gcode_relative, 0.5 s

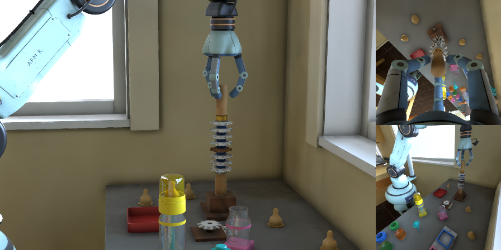R 534 164 1090, 0 0 -100, 36 -93 0, 38, tips 0 -27 146, 24 13 147, -23 14 146. Camera 77 -1182 1261, 26 95 -18, 96 -27 0

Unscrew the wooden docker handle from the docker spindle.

G91 G1 X0.0 Y0.0 Z0.0 A0.0 B0.1 C-61.1 S37.9
